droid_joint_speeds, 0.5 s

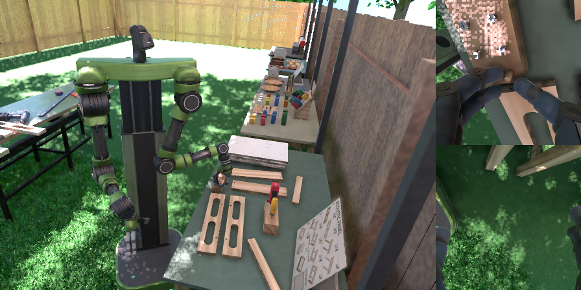R joints -15 -6 106 21 -115 33, 424 -93 805, 33 9 -94, 92 -27 29, 126, tips 0 -75 146, 12 74 147, -12 74 147. L joints 97 -27 129 26 -91 130, 91 419 840, -8 -24 -97, 75 62 -22, 12, tips 0 15 145, 12 -14 147, -12 -14 147. Torso joints 648. Base. Camera 1468 -79 1867, -84 29 -46, 30 95 6

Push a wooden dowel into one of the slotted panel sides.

[0.00, 0.00, 0.00, 0.00, 0.00, 0.00, 0.00, 0.000, 0.000, 0.000, 0.000, 0.000, 0.000, 0.000, 0.000, 0.000, 0.01, 0.00, -0.03, 0.00, 0.02, -0.02, 0.85, 0.000, 0.000, 0.000, 0.000, 0.000, 0.000, 0.000, 0.000, 0.000, 0.000, 0.000, 0.000, 0.000]
